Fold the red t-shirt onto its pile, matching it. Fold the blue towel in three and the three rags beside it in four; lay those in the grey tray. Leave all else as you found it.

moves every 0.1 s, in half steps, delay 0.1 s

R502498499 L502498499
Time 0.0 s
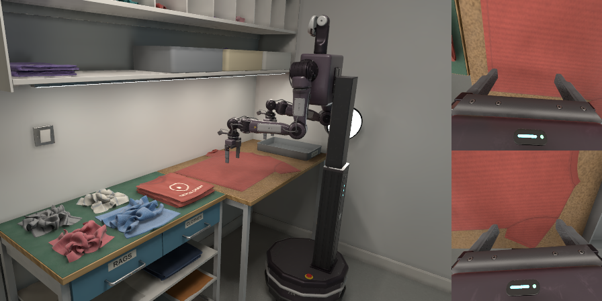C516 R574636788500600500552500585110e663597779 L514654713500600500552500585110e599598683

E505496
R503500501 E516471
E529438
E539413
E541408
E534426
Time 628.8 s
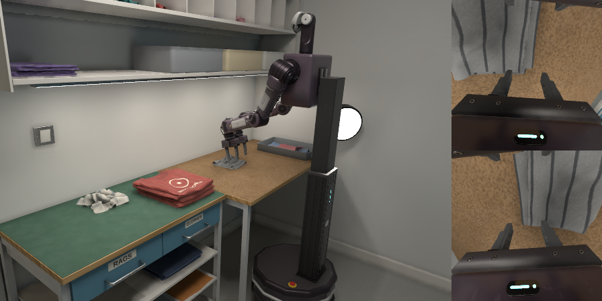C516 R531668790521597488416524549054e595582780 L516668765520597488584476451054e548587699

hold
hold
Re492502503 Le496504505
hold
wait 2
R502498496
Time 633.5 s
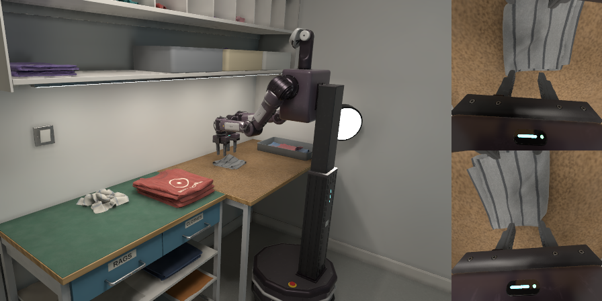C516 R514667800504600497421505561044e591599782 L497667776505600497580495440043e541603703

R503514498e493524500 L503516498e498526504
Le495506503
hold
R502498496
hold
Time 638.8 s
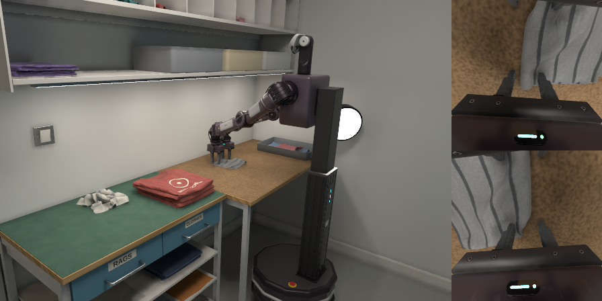C516 R505683805504600497421505561044e580592786 L487683783504600497579495439043e530592715

hold
R503506498
hold
R506508498500500500495 L505506494500500500493
R508508497 L507506493
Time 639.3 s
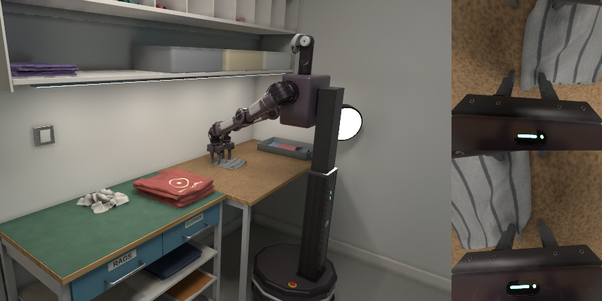C516 R505683805504600497421505561044e579591785 L487683783504600497579495439044e530588717

R508506494500500500492 L509506491500500500492
R510506493 L510506490
R511506495500500500492 L510506490500500500492
R511506495 L509506491500500500492
R508506497500502500495 L507506493499500498492
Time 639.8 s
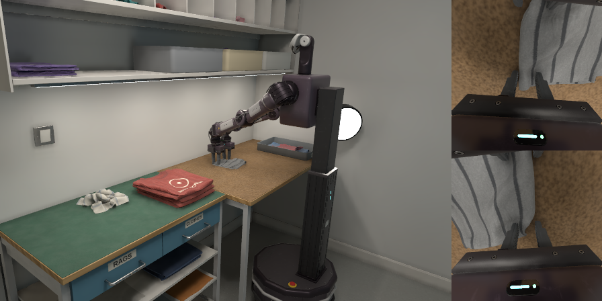C516 R506683804505600496421507561029e580592785 L488683782505600496579494439032e530591715

R509506496499502498500 L507508493
R509506496499500498494 L510508490497500500493
R510506493499500498500 L512508489
R511506495499500498494 L513508488498500497493
R513506493 L514508485
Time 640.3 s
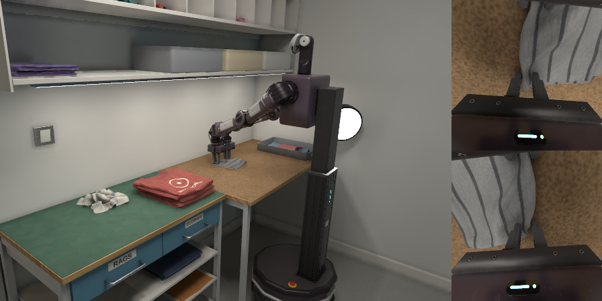C516 R507683804506600495421508561020e580592785 L489683782506600496579493439020e530592715

R513508493500500500494 L514508485497500500494
R514508492 L514508485
R517508493499500498495 L514508485499500498496
R517508493 L514508485499500498500
R516508491499500498496 L514510485497500500497
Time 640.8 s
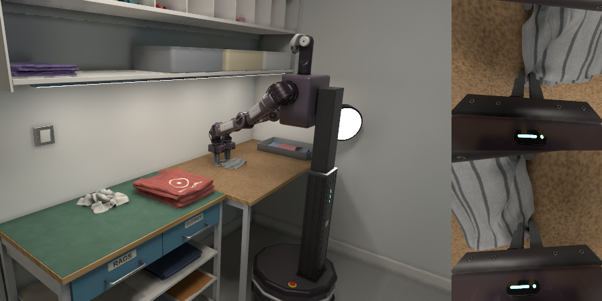C516 R508683803506600495421508561010e582594785 L490683781506600496579492439008e531594713

R516510491 L514510485
R514508492 L511510485
hold
R511508495499500498497 L508510487499498498497
L508508487
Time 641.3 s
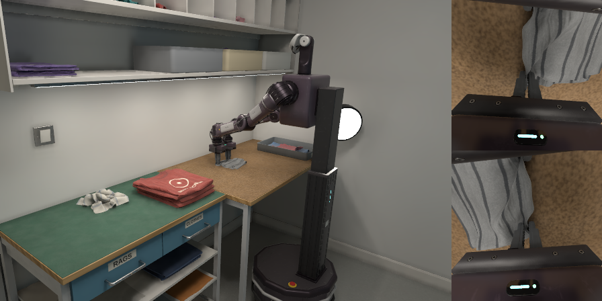C516 R509683802506600494421508561008e583595785 L491682780506600495579493439005e532596712

R512510496500500497497
hold
hold
hold
R512506496 L505506489
R511494495e500484500 L503494488e496478505
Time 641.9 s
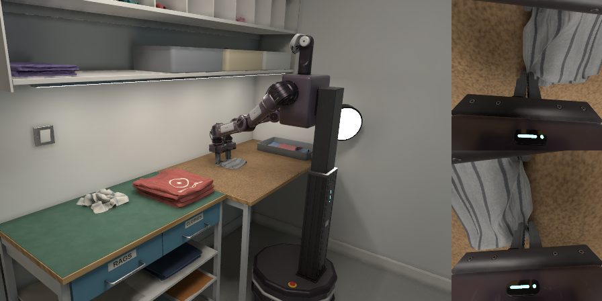C516 R509683802506600495421508561008e583595785 L492682780506600496579493439003e532597711

R511478495500500500497e499468498 L505478489e496460505
R509470496500500500497e497458500 L505466489e496454505
R506470498e494462499 L505468494e496462505
R505482497e493478500 L504482495
Re493490500
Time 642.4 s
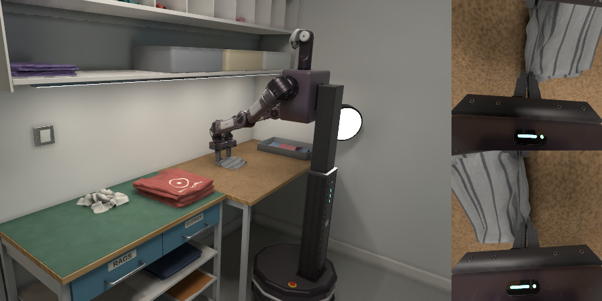C516 R509677802507600494421509561002e584589785 L492677779507600495579492439003e532591711

hold
hold
hold
hold
hold
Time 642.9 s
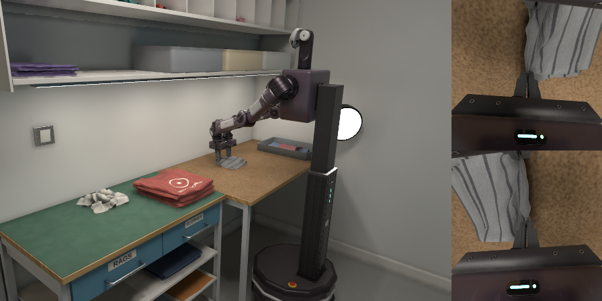C516 R509677802507600494421509561002e584589785 L492677779507600495579492439003e532590711

R508490494502500503500 L507490493502502503500
R511482492505500507500 L510482490503502505500
R518472487507500510500 L517474486506500508500
R521464485508500511500 L518466484508500511500
R521460488512500513500 L520460483510502515500
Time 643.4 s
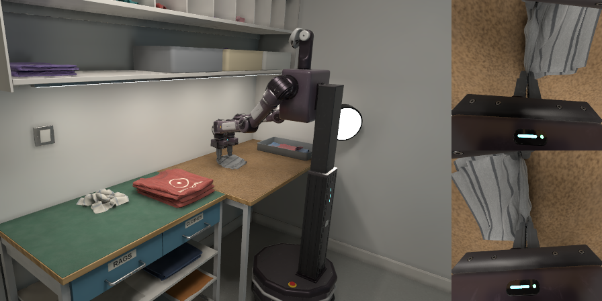C516 R511672800501600499421502561002e590596785 L494672778501600499579498439003e535598705

R516456488513500515500 L515456487512500516500
R516454488512500516500 L513456488512500516500
R515454490512500516500 L513454488513500518500
R513456491514500517500 L512454489514500517500
R513456493514500517500 L509454491514500517500
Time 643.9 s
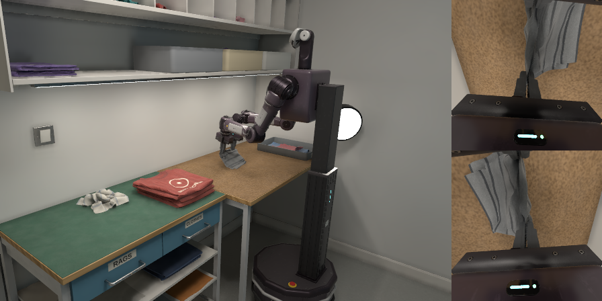C516 R515660797486598510422482560002e604607780 L498660775486598511577518439003e544609692

R508456494513500518500 L508456494513500518500
R507456495513500518500 L505456494513500518500
R506456498514500517500 L504456495512500516500
R505454497514500517500 L505456497512500516500
R504456495513502515500 L500456497513500518500
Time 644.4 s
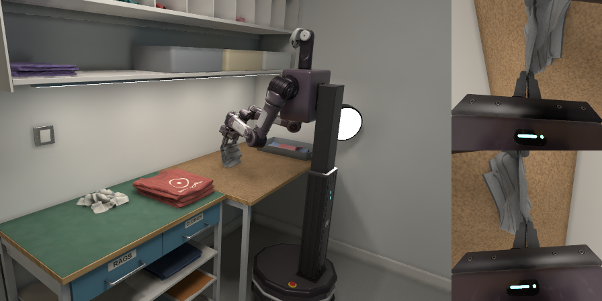C516 R517648796470592523427462557002e615610783 L499648773470593523573537443003e544612680

R499458496513502515500 L496458498514502517500
R488464497513504515500 L484464499513506515500
R477470499512508516500 L471470501513510515500
R472472498512510516500 L463472504513510515500
R473472497513510515500 L463472504513510515500
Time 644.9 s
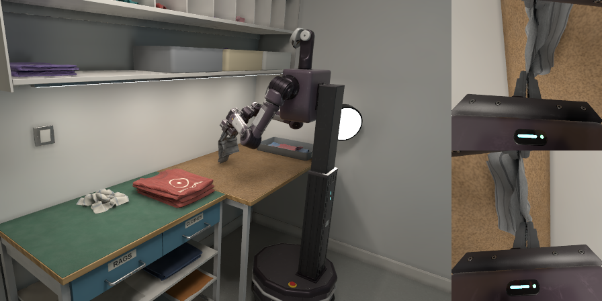C516 R514638796458583536437445554002e619607794 L495638774458583536563555445003e536610670

R476470497513510515500 L466472504513510515500
R476470497513510515500 L468470503513510515500
R473472497513510515500 L465470503515510514500
R472472498514510512500 L463472504514512512500
R469472498514512512500 L460472506514512512500
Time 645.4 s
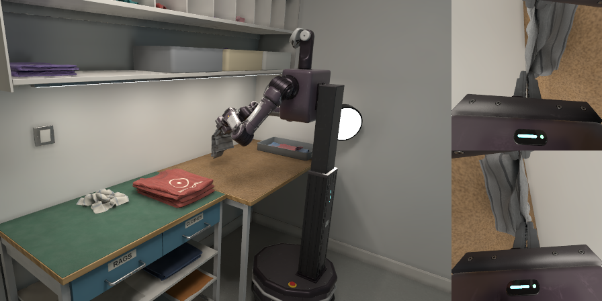C516 R506631795452571550451430552002e613596805 L485631775452572550550569448003e525603661

R468474496514512512500 L457472506514512512500
R468474496514512512500 L459474505514512512500
R469472498513512511500 L459474505514512512500
R466474497511512509500 L457476506513514511500
R463480497511514509500 L456478507511514509500
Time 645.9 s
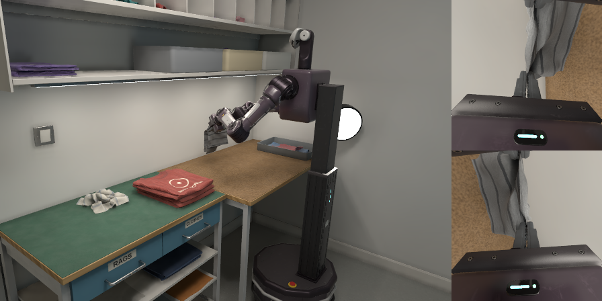C516 R496624795451559564465419547002e600587807 L473624777452559565535580452003e519597655

R463484497510516507500 L453484507509514506500
R462486495508514504500 L453486507508514504500
R466488497505512504500 L459488507506512505500
R473490497505510504500 L467490506505510504500
R483492497504508502500 L477490506504508502500
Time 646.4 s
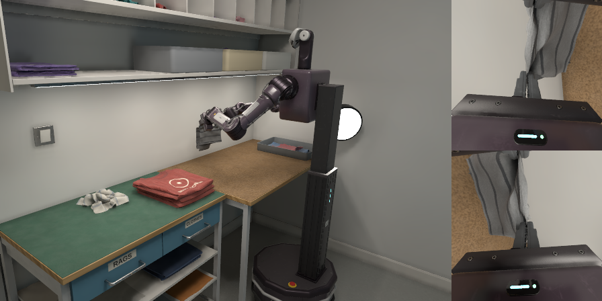C516 R485620794458551575475414545002e586581799 L460621779458552575525586455003e515593655

R492494499501506502500 L488494504502506503500
R498496501 L494496502501502502500
L500496500
hold
hold
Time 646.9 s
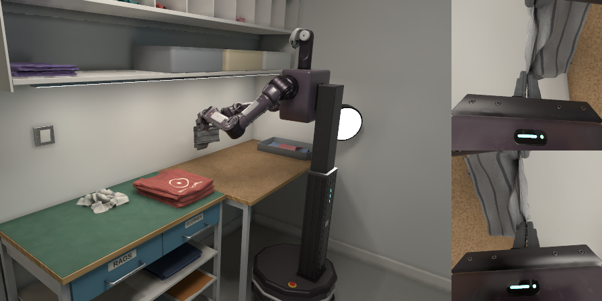C516 R482620793460550577477414545002e582580795 L457620780461550577523586455003e514592656

hold
hold
L501500502
R502500503 L501502504
hold
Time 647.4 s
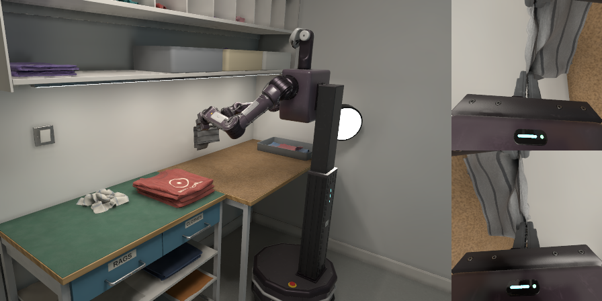C516 R482620793460550577477414545002e582580795 L457620781461550577523586455003e514592656

hold
hold
R506498501
hold
hold
